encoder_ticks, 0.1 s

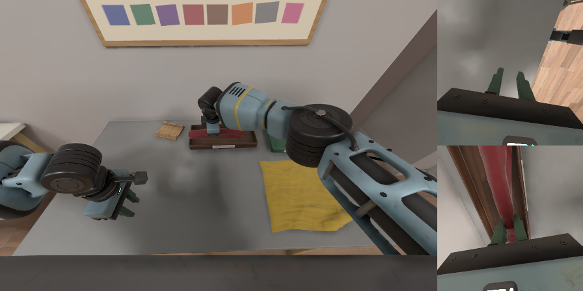R joints 111 -6 -104 43 -96 67 -41, 665 23 86, 29 1 -96, -96 -6 -29, 16. L joints 103 67 -90 140 79 -83 -17, 330 253 111, 0 -5 -100, -100 0 0, 30. Torso joints 423. Base. Head 0 49. Camera 183 -1 548, 66 0 -75, 0 -100 0
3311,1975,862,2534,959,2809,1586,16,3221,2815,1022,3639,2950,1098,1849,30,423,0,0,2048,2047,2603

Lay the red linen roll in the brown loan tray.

3312,1975,862,2537,959,2809,1588,8,3221,2816,1022,3641,2950,1098,1849,30,423,6,-5,2048,2048,2602
